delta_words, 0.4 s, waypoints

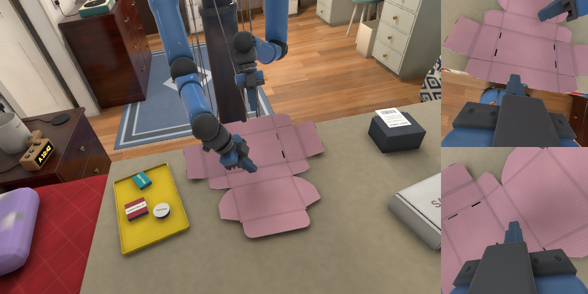R 9 646 605, 52 86 3, -26 19 -95, 0. L 40 567 826, 6 89 -46, -99 -1 -15, 0. Base. Camera 716, -9 66 74, 99 14 0

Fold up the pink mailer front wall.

R left 42 up 10 near 14 tipaway 7 cw 14 tipright 8 open 1 L left 3 down 48 near 64 tipnear 11 tipright 1 open 46 B500500500
